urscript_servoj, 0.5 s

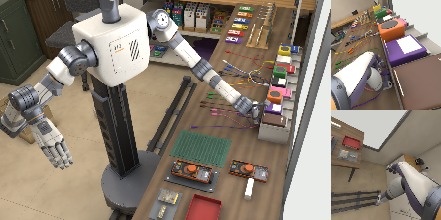R joints -14 59 57 126 75 -102 9, 360 -479 371, 0 0 -100, 100 0 0, 96, tips 15 -12 123, 21 106 124, 4 106 125, -13 107 122, -28 104 102. L joints 27 25 -24 74 -9 -106 136, 552 433 38, 27 21 -94, 54 -84 -3, 13, tips 16 -27 107, 17 -67 108, 6 -44 69, -10 -41 60, -22 -40 55. Torso joints 789. Base. Camera 1218 -695 1237, -58 47 -66, 67 74 -6
servoj([-0.2523, 1.0274, 0.9870, 2.1996, 1.3108, -1.7724, 0.1585]) # right
rq_move(0) # right
set_thumb([0.015, -0.012, 0.123]) # right
set_index([0.021, 0.106, 0.124]) # right
set_middle([0.004, 0.106, 0.125]) # right
set_ring([-0.013, 0.107, 0.122]) # right
set_little([-0.028, 0.104, 0.102]) # right
servoj([0.4774, 0.4377, -0.4238, 1.2839, -0.1560, -1.8561, 2.3771]) # left
rq_move(220) # left
set_thumb([0.016, -0.027, 0.107]) # left
set_index([0.017, -0.067, 0.108]) # left
set_middle([0.006, -0.044, 0.069]) # left
set_ring([-0.010, -0.041, 0.060]) # left
set_little([-0.022, -0.040, 0.055]) # left
set_torso([0.789])
set_base([0.000, 0.000, 0.0000])

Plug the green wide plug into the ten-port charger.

servoj([-0.2533, 1.0248, 0.9883, 2.2018, 1.3099, -1.7729, 0.1577]) # right
servoj([0.2303, 0.6677, -0.4265, 1.7524, -0.0464, -1.7994, 2.1956]) # left
rq_move(221) # left
set_thumb([0.017, -0.028, 0.107]) # left
set_index([0.018, -0.067, 0.107]) # left
set_middle([0.006, -0.043, 0.074]) # left
set_ring([-0.010, -0.040, 0.066]) # left
set_little([-0.021, -0.039, 0.060]) # left
set_base([0.000, 0.000, 0.0001])
